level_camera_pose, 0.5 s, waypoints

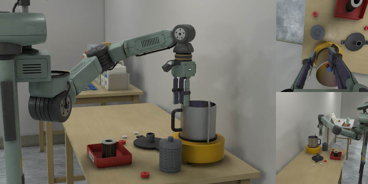R 167 304 1453, 0 100 0, -46 0 89, 37. Base. Camera 557, 0 19 98, 100 0 0
R542576613500600500454500589037 B500500500

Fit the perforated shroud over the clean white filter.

R531594601500600500467500594037
